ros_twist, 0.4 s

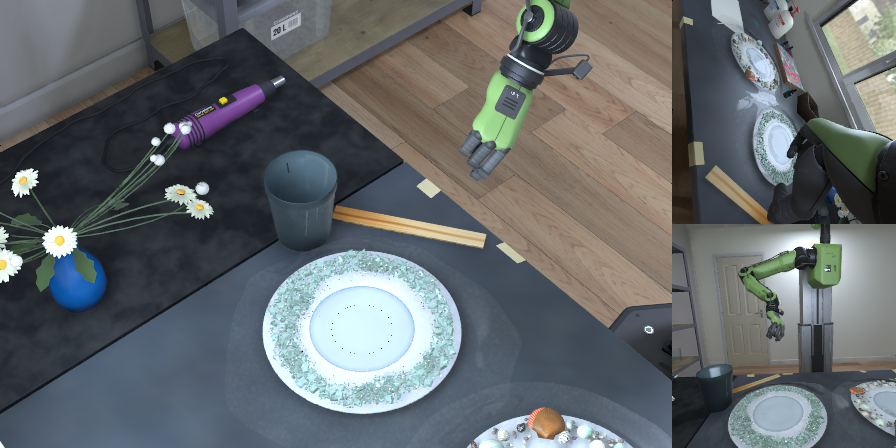R 334 -392 182, 14 -39 -91, 91 40 -3, 25, tips 16 20 106, 16 75 108, 6 44 74, -10 40 66. Camera 1345 203 1374, -50 -43 -76, -64 77 -1

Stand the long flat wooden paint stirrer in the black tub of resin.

twist: {linear: {x: -0.001, y: -0.001, z: -0.101}, angular: {x: 0.00, y: 0.00, z: 0.00}}
gripper: {position: 0.025}
thumb: {thumb_x: 0.000, thumb_y: 0.000, thumb_z: 0.000}
index: {index_x: 0.000, index_y: 0.000, index_z: 0.000}
middle: {middle_x: 0.000, middle_y: 0.000, middle_z: 0.000}
ring: {ring_x: 0.000, ring_y: 0.000, ring_z: 0.000}
